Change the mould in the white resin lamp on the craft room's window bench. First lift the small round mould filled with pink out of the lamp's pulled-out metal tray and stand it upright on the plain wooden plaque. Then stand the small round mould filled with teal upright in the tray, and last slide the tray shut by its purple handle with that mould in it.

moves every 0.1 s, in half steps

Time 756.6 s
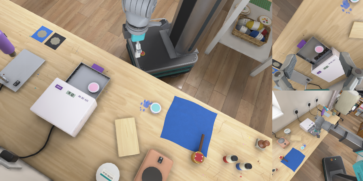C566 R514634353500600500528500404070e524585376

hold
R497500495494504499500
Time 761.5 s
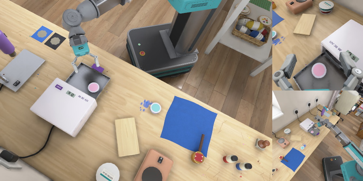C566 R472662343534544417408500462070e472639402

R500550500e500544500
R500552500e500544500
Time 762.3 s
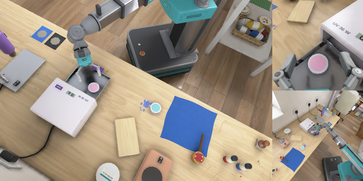C566 R472682343534544417408500462070e472659402

R500546500e500544500
R500540500e498544501
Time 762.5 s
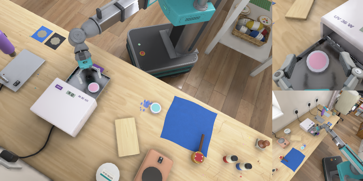C566 R472686343534543417408500462070e472664402

R500532500e499538503
R500522500e498526501
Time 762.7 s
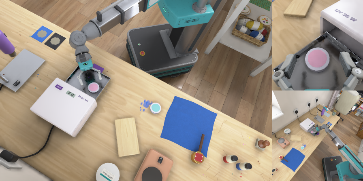C566 R472690343535542416408500462070e472668402

R500514500e500514500
hold
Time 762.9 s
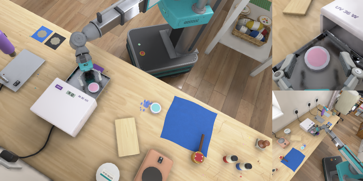C566 R472691343534543416408500462070e472670402

hold
hold
R504506495504500502500
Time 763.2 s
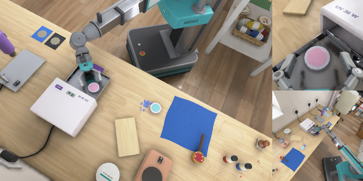C566 R472691343534543416408500462070e472670402

R508514490509500504500
R508520490512500504500
